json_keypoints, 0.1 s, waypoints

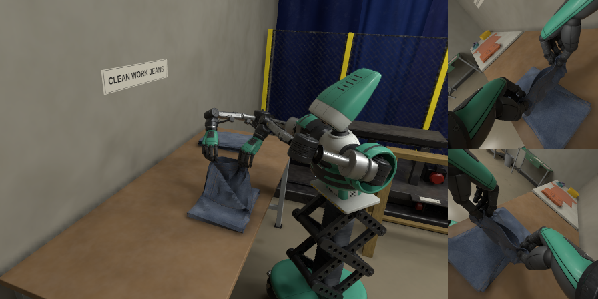R 543 -275 999, -12 5 -99, 41 91 0, 0, tips 20 49 121, 23 60 127, 4 54 124, -12 51 122, -28 52 109. L 427 -185 999, 7 -10 -99, -87 -49 -1, 0, tips 19 -51 120, 22 -63 127, 4 -53 124, -12 -52 122, -27 -53 109. Base. Camera 944 1025 1620, -30 -87 -39, -95 31 4
{"right": {"points": [557.6, -280.8, 1118.0, 539.4, -284.1, 999.0, 547.6, -265.9, 998.9], "thumb": [19.5, 49.1, 121.3], "index": [22.5, 60.5, 127.1], "middle": [3.9, 54.0, 123.8], "ring": [-12.1, 50.8, 121.6], "little": [-27.9, 52.2, 109.4]}, "left": {"points": [418.8, -172.6, 1118.6, 418.3, -189.5, 999.4, 435.7, -179.6, 999.6], "thumb": [18.7, -50.8, 119.8], "index": [21.7, -63.4, 127.0], "middle": [3.6, -53.3, 124.0], "ring": [-12.4, -51.5, 121.7], "little": [-27.1, -53.3, 109.1]}, "base": [0.0, 0.0, 0.000]}

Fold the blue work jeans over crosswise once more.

{"right": {"points": [564.3, -271.2, 1117.5, 546.1, -274.5, 998.5, 554.3, -256.3, 998.4], "thumb": [17.6, 59.1, 116.9], "index": [20.5, 42.4, 120.8], "middle": [4.2, 53.1, 122.4], "ring": [-12.0, 50.7, 121.6], "little": [-27.7, 53.1, 109.4]}, "left": {"points": [425.6, -163.7, 1118.9, 425.2, -179.8, 999.5, 442.6, -169.9, 999.8], "thumb": [17.0, -57.3, 116.9], "index": [20.2, -46.6, 121.5], "middle": [4.7, -51.9, 122.6], "ring": [-12.4, -52.3, 121.7], "little": [-28.0, -54.1, 109.1]}, "base": [-5.9, -8.3, 0.002]}
